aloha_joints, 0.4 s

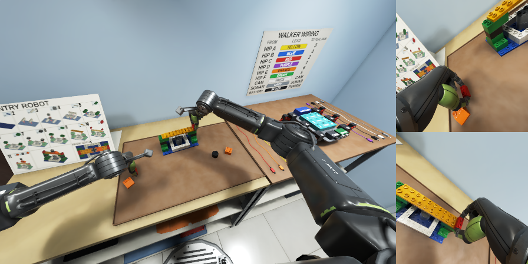R joints 75 21 -72 79 50 -70 41, 620 -51 107, 1 0 -100, 97 26 1, 15, tips 16 26 124, 16 66 125, 7 45 63, -10 42 56, -22 42 51. L joints 55 55 -72 124 31 -89 86, 446 234 26, 0 0 -100, -94 -34 0, 16, tips 15 -25 125, 15 -69 126, 6 -43 75, -10 -40 66, -22 -39 60. Torso joints 393. Base. Camera 104 -8 548, 72 -9 -68, -12 -99 0
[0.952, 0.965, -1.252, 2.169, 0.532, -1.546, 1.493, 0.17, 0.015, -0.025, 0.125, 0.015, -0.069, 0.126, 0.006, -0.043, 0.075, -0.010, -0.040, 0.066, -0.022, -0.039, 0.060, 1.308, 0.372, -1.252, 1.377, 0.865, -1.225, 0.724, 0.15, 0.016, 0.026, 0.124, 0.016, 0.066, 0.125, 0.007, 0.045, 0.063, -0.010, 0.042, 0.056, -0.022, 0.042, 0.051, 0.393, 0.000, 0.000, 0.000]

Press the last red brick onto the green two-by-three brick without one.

[0.951, 0.962, -1.252, 2.163, 0.532, -1.544, 1.491, 0.00, 0.017, -0.049, 0.117, 0.018, -0.044, 0.117, 0.006, -0.044, 0.070, -0.010, -0.040, 0.062, -0.020, -0.039, 0.056, 1.306, 0.368, -1.254, 1.367, 0.865, -1.224, 0.721, 0.00, 0.018, 0.048, 0.117, 0.019, 0.045, 0.118, 0.007, 0.045, 0.062, -0.010, 0.043, 0.056, -0.021, 0.041, 0.051, 0.393, 0.000, 0.000, 0.000]
